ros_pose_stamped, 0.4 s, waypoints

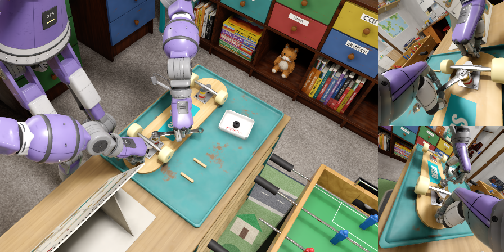R 419 -76 31, 1 0 -100, 47 88 0, 0, tips 15 43 123, 23 48 124, 6 45 122, -10 43 56. L 475 76 53, 3 -2 -100, -73 69 -4, 2, tips 18 -33 107, 19 -55 107, 7 -45 62, -10 -43 55. Base. Camera 827 -478 967, -30 53 -79, 80 59 9
right_pose: {position: {x: 0.4190, y: -0.0762, z: 0.0313}, orientation: {x: 0.242, y: 0.970, z: 0.000, w: 0.004}}
right_gripper: {position: 0.0000}
right_thumb: {thumb_x: 0.0151, thumb_y: 0.0429, thumb_z: 0.1232}
right_index: {index_x: 0.0231, index_y: 0.0476, index_z: 0.1243}
right_middle: {middle_x: 0.0057, middle_y: 0.0447, middle_z: 0.1223}
right_ring: {ring_x: -0.0103, ring_y: 0.0432, ring_z: 0.0561}
left_pose: {position: {x: 0.4746, y: 0.0756, z: 0.0526}, orientation: {x: -0.396, y: 0.918, z: -0.018, w: 0.010}}
left_gripper: {position: 0.0023}
left_thumb: {thumb_x: 0.0185, thumb_y: -0.0327, thumb_z: 0.1068}
left_index: {index_x: 0.0188, index_y: -0.0551, index_z: 0.1071}
left_middle: {middle_x: 0.0067, middle_y: -0.0448, middle_z: 0.0623}
left_ring: {ring_x: -0.0099, ring_y: -0.0429, ring_z: 0.0554}
base: {forward: 0.0000, left: 0.0000, turn_left: 0.000}

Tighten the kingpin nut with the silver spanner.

right_pose: {position: {x: 0.4189, y: -0.0762, z: 0.0212}, orientation: {x: 0.242, y: 0.970, z: 0.001, w: 0.002}}
right_thumb: {thumb_x: 0.0193, thumb_y: 0.0737, thumb_z: 0.1068}
right_index: {index_x: 0.0185, index_y: 0.0336, index_z: 0.1171}
right_middle: {middle_x: 0.0046, middle_y: 0.0349, middle_z: 0.1156}
right_ring: {ring_x: -0.0103, ring_y: 0.0432, ring_z: 0.0560}
left_pose: {position: {x: 0.4764, y: 0.0724, z: 0.0530}, orientation: {x: -0.415, y: 0.910, z: -0.020, w: 0.008}}
left_gripper: {position: 0.0000}
left_thumb: {thumb_x: 0.0196, thumb_y: -0.0467, thumb_z: 0.0988}
left_index: {index_x: 0.0206, index_y: -0.0453, index_z: 0.1013}
left_ring: {ring_x: -0.0098, ring_y: -0.0420, ring_z: 0.0560}
base: {forward: -0.0001, left: -0.0002, turn_left: 0.000}
